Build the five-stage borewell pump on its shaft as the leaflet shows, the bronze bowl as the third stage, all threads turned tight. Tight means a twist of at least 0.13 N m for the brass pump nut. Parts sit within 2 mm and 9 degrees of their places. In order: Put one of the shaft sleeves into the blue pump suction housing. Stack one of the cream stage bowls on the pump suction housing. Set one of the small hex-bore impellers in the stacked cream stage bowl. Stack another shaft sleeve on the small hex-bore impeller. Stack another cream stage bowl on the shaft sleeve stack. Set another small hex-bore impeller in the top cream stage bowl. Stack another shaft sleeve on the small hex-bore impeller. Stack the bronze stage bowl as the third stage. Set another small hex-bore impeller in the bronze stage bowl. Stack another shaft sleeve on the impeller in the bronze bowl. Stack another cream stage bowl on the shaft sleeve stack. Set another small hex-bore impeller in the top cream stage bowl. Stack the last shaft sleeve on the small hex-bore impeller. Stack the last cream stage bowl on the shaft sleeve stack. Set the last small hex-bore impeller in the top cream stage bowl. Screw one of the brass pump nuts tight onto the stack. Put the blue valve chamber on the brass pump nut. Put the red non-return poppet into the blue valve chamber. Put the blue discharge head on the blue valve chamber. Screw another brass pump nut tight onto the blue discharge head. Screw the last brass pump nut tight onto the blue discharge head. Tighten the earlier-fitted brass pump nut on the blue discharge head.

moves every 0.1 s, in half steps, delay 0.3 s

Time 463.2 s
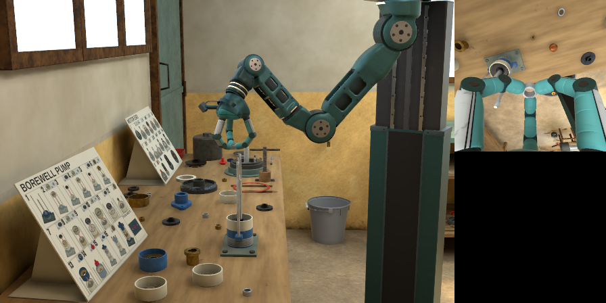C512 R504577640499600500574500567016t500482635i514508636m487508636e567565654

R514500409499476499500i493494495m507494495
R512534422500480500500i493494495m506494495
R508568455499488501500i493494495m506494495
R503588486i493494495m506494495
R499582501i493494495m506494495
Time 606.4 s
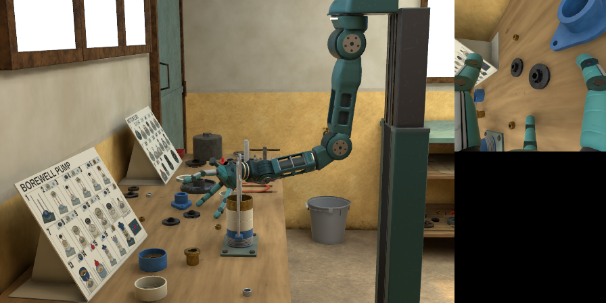C512 R478629685424554464549584523148t500414652i572542653m427542653e593592717

R491474497518482484500t500509500i490495500m510494500
R491474497520482483500t500505500i490494500m510494500
R489474497521480481500t500505500i490494500m511494500
R489476497521480479500t500505500i490494500m510494500
R489476497521480479500t500506500i490494500m510494500
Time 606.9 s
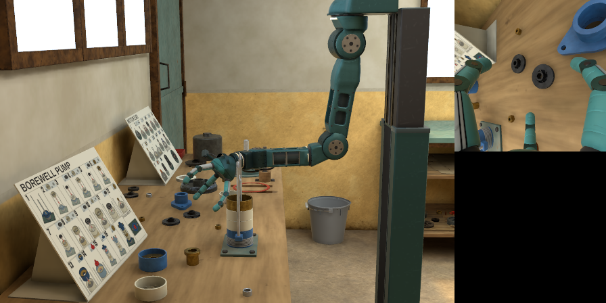C512 R477624684435565462552576540128t500429653i563536652m437536652e589592718

R491480497522478480500t500507500i490494500m511494500
R490484496522478480500t500508500i490494500m510494500
R489490494522480480500t500508500i490494500m510494499
R489496494522478480500t500508500i490494495m510494494
R489502494521478481500t500508500i490494491m510494490
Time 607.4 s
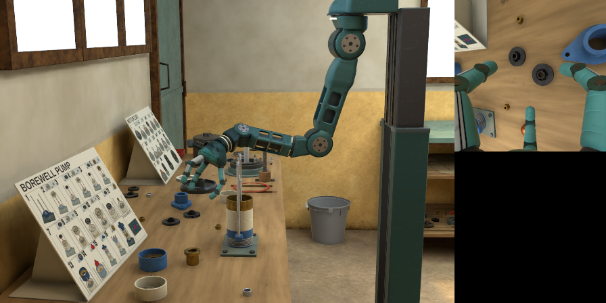C512 R474618684455583466554555564099t500438653i548528653m452528652e575589717

R489508494521478481500t500508499i490494486m511494485
R490512496521478481500t500511496i490494488m510494489
R489514494523480483500t500512492i490494493m510495494
R490516493523480483500t500511490i495497497m503498498
R490516493521478481500t500512488m504498500
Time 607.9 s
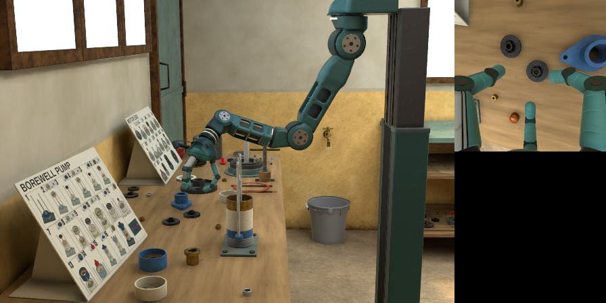C512 R472618683477595478547530583066t500450653i532519644m469518643e558582715

R491514494520480483500t500511491i497498499m502499500
R493512496515486487500t500509495
R494508497510490493500t500507498
Rt500495503i497498498m504498498
R500498500500500500500t500493503i499500500m501500500
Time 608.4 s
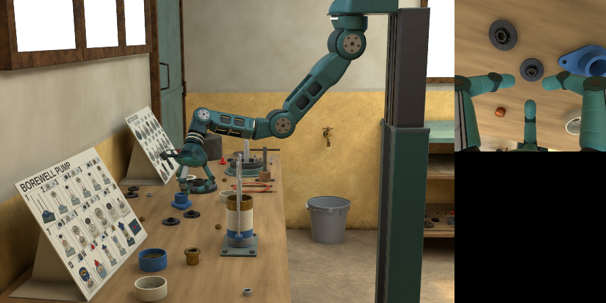C512 R470623682496600496532505595040t500469638i524514637m477513637e543571710

Rt500499499
Rt500506497
R501520501500498500500
R501548501500494500500
R503562500500492500500
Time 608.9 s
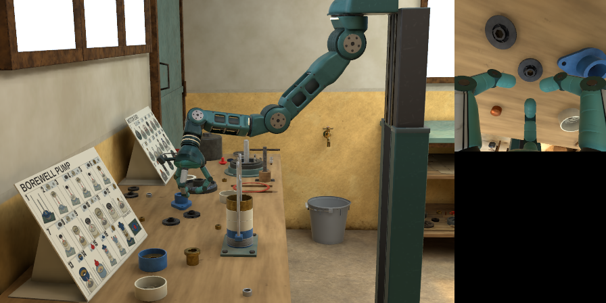C512 R469624681500600500528500596037t500468639i521512636m479512636e540567709

R500560500500494500500
R500550500
R500536500
R501520501
R500506500
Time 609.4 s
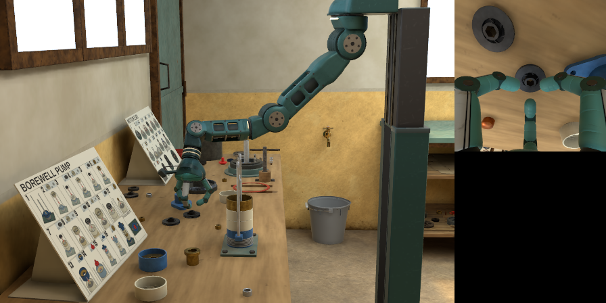C512 R470636681500600500524500597033t500475636i521512636m479512637e538566708

hold
hold
Rt500503500i497498500m503498500
Rt500504500i496498500m504497500
Rt500504500i496498500
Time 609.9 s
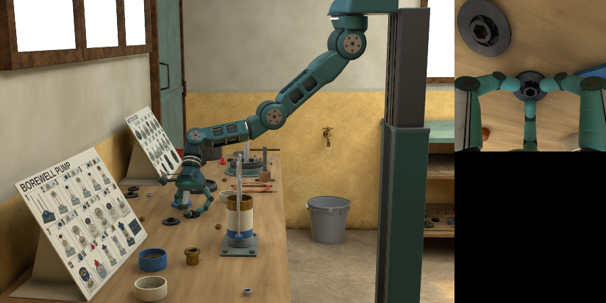C512 R470640681500600500523500597033t500475636i521512636m479512637e536564708

Rt500504500i496498500m504498500
Rt500504500i496498500m504498500
Ri496498500m504498500
Rt500504500i496498500m504498500
Rt500504500i501500500m499500500
Rt500501499i497498498m503498498
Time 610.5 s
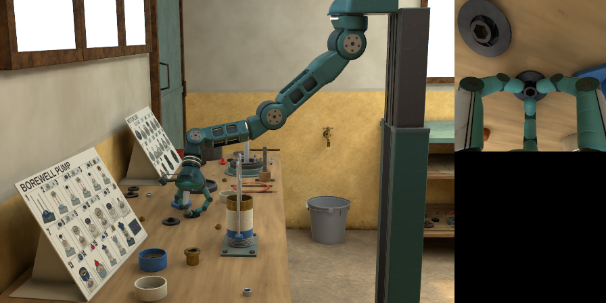C512 R470641681500600500523500597021t500480636i516509636m484509636e537564708

Rt500503497i494496495m506496495
Rt500504496i490494493m510494493
Ri491495494m509495494
hold
hold
hold
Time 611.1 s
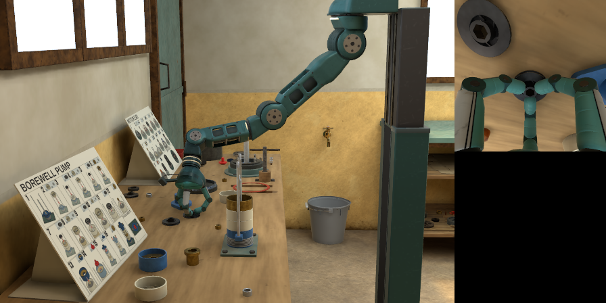C512 R470641681500600500523500597017t500483636i514508636m486508636e537564708

hold
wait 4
R500494500
R500476500
R500466500
R501478501
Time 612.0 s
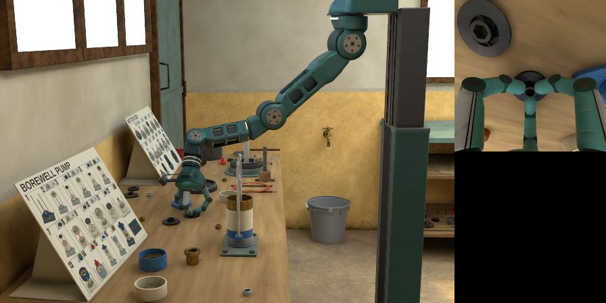C512 R470640681500600500523500597017t500483635i514508636m486508636e537564708

hold
hold
hold
hold
R500502500
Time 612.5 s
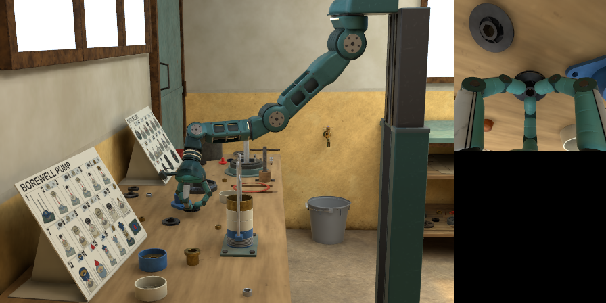C512 R470636681500600500523500597017t500483635i514508636m486508636e538566709

R500508500e497504500
R500512500e499512499
R500512500e500512500
Re500506500
R500500500
hold
